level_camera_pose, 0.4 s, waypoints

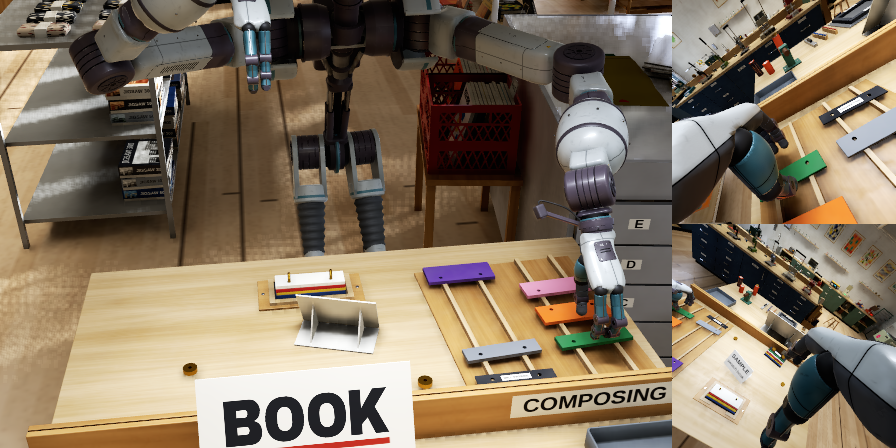R -160 526 1509, 0 100 0, 16 0 -99, 119, tips 21 -14 152, 30 130 154, 6 130 155. L 477 945 1253, 0 100 1, -21 -1 98, 52, tips 21 -21 153, 30 -94 155, 5 -94 154. Base. Camera 1022, -1 50 86, 100 2 0
R460632627500600500516500401119t500500500i500500500m500500500 L619736563500600501479499598052t500500500i500500500m500500500 B500500500

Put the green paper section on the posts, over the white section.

R460631627500600500517500401119 L622736562500600500479500598052i500499500m500501500 B500501500
